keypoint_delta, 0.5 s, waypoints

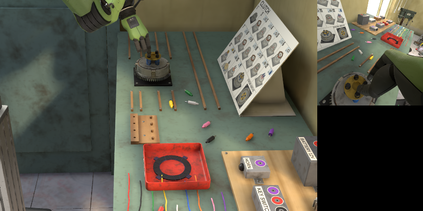R -21 698 1496, 29 95 11, 33 1 -94, 12, tips 28 25 125, 16 61 126, 6 43 75, -10 40 66. Base. Camera 814, 2 53 85, 100 -3 0

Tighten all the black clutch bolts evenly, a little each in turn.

R529484507443512465465508499t487507499i500501500m500500500r500500500 B500500500
